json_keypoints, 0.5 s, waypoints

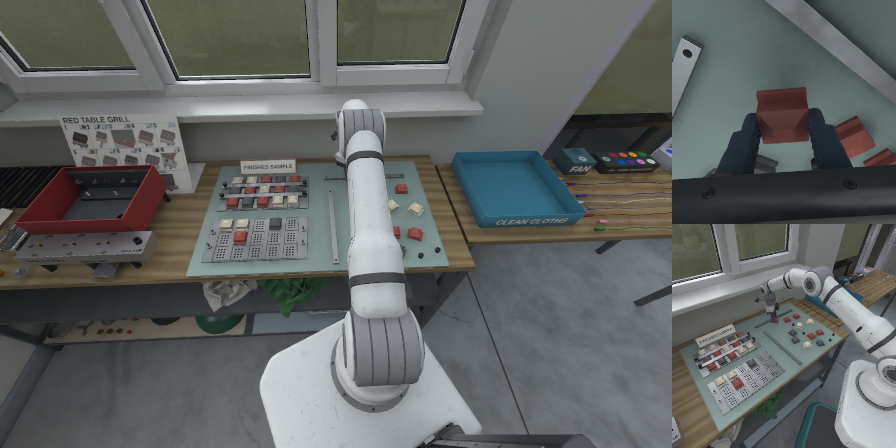R 666 -307 75, -20 -6 -98, 28 -96 0, 39. Base. Head -27 52. Camera -10 115 793, 55 -28 -79, -46 -89 0
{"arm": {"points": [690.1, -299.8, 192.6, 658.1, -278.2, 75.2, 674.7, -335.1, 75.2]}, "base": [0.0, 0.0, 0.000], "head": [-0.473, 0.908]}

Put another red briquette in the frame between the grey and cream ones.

{"arm": {"points": [684.1, -111.3, 209.4, 662.9, -83.7, 91.7, 659.0, -134.8, 91.6]}, "base": [-0.1, 0.0, 0.000]}
